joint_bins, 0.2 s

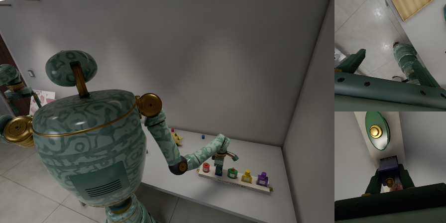R joints -24 8 77 92 65 -114 95, -23 -598 64, 1 0 -100, -75 66 -1, 37. L joints 130 63 -112 94 152 -125 74, 430 390 504, 0 0 -100, 0 -100 0, 110. Torso joints 477. Base. Camera -648 -137 899, 84 -23 -49, -31 -95 -8

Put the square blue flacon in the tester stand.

129 128 126 122 122 136 123 61 128 128 128 128 128 128 128 255 128 128 128 128
